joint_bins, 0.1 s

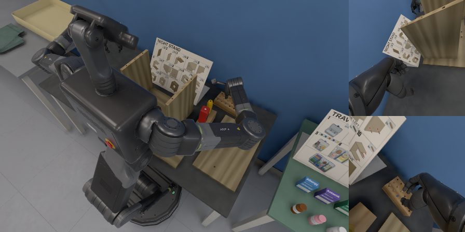R joints 64 37 -78 77 55 -47 26, 592 -177 150, -1 0 -100, 94 35 -1, 18, tips 15 31 124, 24 63 125, 6 63 125, -10 40 66, -21 39 59. L joints -15 69 29 92 100 -80 -53, 355 509 273, 0 0 -100, -70 72 0, 50, tips 15 -14 125, 21 -79 126, 4 -79 126, -13 -80 122, -28 -82 109. Torso joints 356. Base. Camera -198 -421 1050, 44 36 -83, 63 -77 0

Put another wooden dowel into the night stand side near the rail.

127 116 128 106 133 135 117 47 128 128 128 128 128 128 128 128 128 128 128 128 128 128 128 128 128 128 128 128 128 128 133 128 128 128 128 128 128 128 128 128 128 128 128 128 128 128 128 128 128 128
